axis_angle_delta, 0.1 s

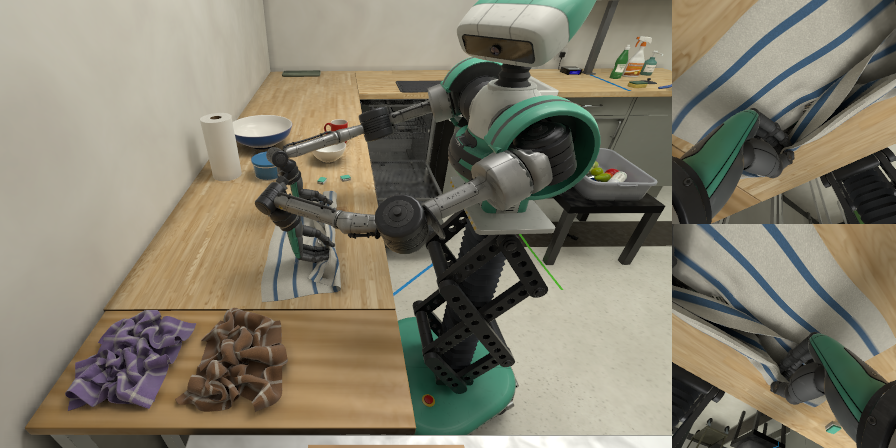R 453 -117 948, -92 -9 -39, 39 3 -92, 10, tips 16 27 126, 20 54 126, 4 51 126, -13 49 122, -28 49 109. L 435 94 948, -91 -9 -40, -40 -4 92, 0, tips 17 -39 123, 21 -54 125, 5 -48 126, -12 -47 122, -27 -49 109. Base. Camera 398 856 1557, 2 -82 -57, -100 -2 -1

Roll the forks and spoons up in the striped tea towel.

right position: -0.1 -0.1 0.0; rotation: -0.31 0.95 0.11 1.2; gripper: 0.0; thumb: 0.1 2.5 -0.8; index: -0.1 -1.4 -0.5; middle: 0.0 -0.6 -0.3; ring: 0.1 -0.3 -0.2; little: 0.0 0.0 0.0
left position: -0.1 0.0 0.0; rotation: 0.07 0.94 -0.34 1.5; thumb: 0.0 -1.1 -0.4; index: -0.1 0.7 -0.3; middle: 0.0 0.5 -0.3; ring: 0.0 0.0 0.0; little: 0.0 0.0 0.0
